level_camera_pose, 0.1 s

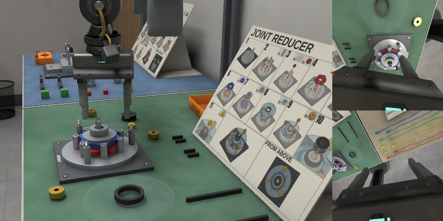R -10 28 304, 0 100 0, 15 0 -99, 110. L -116 272 742, 0 100 0, -100 0 -6, 70. Base. Camera 398, 0 34 94, 100 -1 0
R498507326500600500515500401110 L471568435500600500400500494070 B500500500

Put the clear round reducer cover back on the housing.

L476568423
